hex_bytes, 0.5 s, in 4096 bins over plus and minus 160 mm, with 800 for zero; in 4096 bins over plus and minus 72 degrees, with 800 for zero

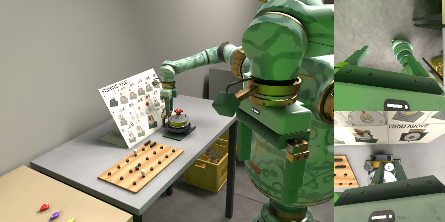R -10 570 1397, 0 100 0, 37 0 93, 29. L 141 270 393, 0 100 0, -29 0 96, 110. Base. Camera 670, -1 38 92, 100 4 0

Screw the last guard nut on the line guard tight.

8057FF7FE8077FF1FBBBF800800800800800800000800800800
